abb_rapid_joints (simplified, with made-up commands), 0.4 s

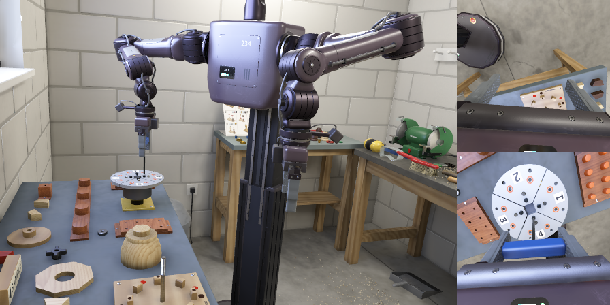R joints 74 78 -93 139 -79 -16 21, 280 -266 205, -1 0 -100, -79 -61 0, 79. L joints 121 68 -133 105 -73 7 66, 439 380 253, 0 0 -100, 84 54 0, 110. Torso joints 914. Base. Camera 1192 745 552, -79 -56 -25, -59 80 7
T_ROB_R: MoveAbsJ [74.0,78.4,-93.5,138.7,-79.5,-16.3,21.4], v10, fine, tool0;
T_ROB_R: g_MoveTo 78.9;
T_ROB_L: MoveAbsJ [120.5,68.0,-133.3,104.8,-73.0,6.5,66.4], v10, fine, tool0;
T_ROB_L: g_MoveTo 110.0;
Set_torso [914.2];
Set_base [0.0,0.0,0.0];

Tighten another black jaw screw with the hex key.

T_ROB_R: MoveAbsJ [76.5,78.0,-96.3,138.7,-79.3,-16.3,-27.3], v30, fine, tool0;
T_ROB_R: g_MoveTo 69.3;
T_ROB_L: MoveAbsJ [120.5,68.0,-133.3,104.8,-72.9,6.5,66.4], v10, fine, tool0;
Set_base [0.1,0.0,0.0];
